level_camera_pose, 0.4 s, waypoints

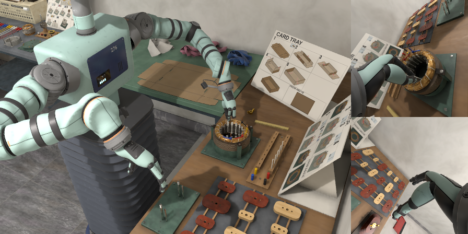R -113 600 541, 0 100 0, 85 0 -52, 81, tips 13 -10 103, 18 89 104, 3 90 105. L 158 846 1067, 0 100 -1, -35 1 94, 0, tips 12 -31 106, 14 -43 105, 5 -37 59. Base. Camera 1765, -4 61 79, 100 7 0
R472650385500600500585500448081t500500500i500500500m500500500 L539711517500600499465501594000t500500500i500500500m500500500 B500500500

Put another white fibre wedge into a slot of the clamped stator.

L539712517500600499465501594003t500505500i499494501m500500501
